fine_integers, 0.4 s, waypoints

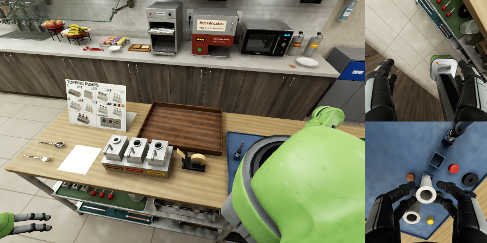R 146 -772 123, 0 0 -100, 97 -26 0, 42, tips 19 -29 146, 18 29 146, -18 29 147, -18 -29 146. L 470 317 190, 0 0 -100, 0 -100 0, 126, tips 18 74 147, 18 -74 147, -18 -74 147, -18 74 147. Base. Head -35 45. Camera 99 -49 804, 58 -40 -71, -57 -82 0
14629,-77208,12309,-24910,-19138,-1,4214,1872,-2920,14645,1842,2894,14616,-1842,2909,14672,-1842,-2914,14646,46978,31670,18974,-31383,15,9,12610,1842,7400,14657,1842,-7408,14654,-1842,-7408,14654,-1842,7408,14654,0,0,0,-6110,7845

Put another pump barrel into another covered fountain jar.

14621,-77201,12325,-24915,-19136,-2,1916,1872,-1625,14645,1842,1725,14616,-1842,1623,14672,-1842,-1645,14646,46999,31689,18958,-31383,15,13,12610,1842,7401,14657,1842,-7408,14653,-1842,-7408,14653,-1842,7408,14653,-15,-9,-1,-6110,7846
